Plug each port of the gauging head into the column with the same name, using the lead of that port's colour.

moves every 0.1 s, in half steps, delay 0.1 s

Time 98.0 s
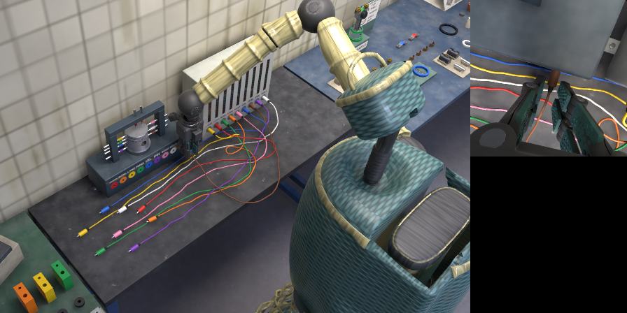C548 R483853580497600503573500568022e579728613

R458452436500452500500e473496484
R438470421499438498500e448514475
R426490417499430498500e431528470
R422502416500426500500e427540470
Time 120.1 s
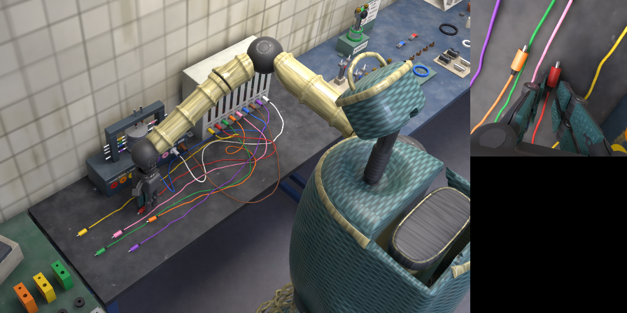C548 R452865528498600497418500558021e542756594

R500506500
R500504500500500500490
R500504500500500500490
R500504500500500500490
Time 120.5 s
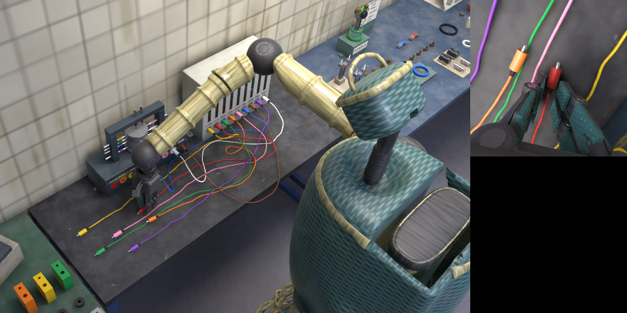C548 R451866528498600497418500558016e542758594

R502504499500500500493
R502504499499500498493
R502504499499500498494
hold
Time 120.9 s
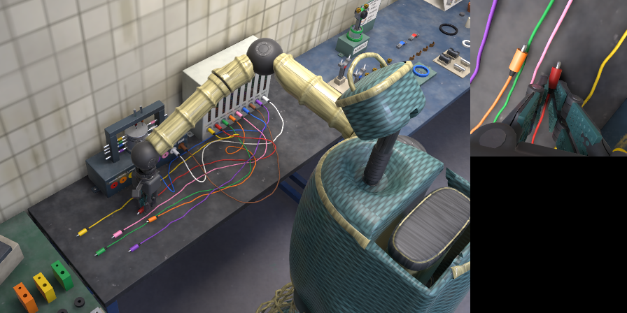C548 R451866528498600497418500558012e542758594

hold
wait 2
R500486500
R499466498500504500500
R494438496500520500500e508460497
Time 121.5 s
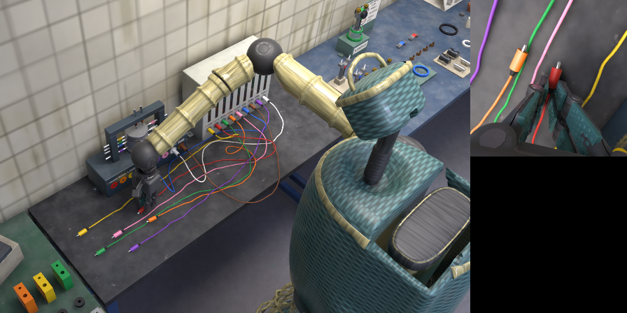C548 R452865528498600497418500558012e542757594

R490424495500540500500e506454494
R485436494500556500500e499456485
R482460491500566500500e493464479
R482478491500572500500e487470475
